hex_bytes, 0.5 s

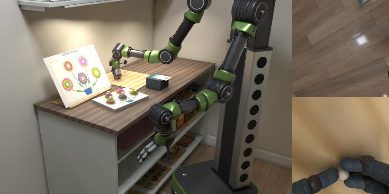R -207 730 2086, 0 100 0, 47 0 -88, 3, tips 0 -10 129, 12 8 131, -12 11 131. L 47 773 1137, -34 94 -1, 86 31 40, 126, tips 0 75 145, 12 -74 147, -12 -74 147. Base. Camera 1538, 0 39 92, 100 -1 0

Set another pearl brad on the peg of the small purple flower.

7CD89F6C5800800800FFF8008008008007F27F5800800800800800800800800800000800800800800800800800800800800800800
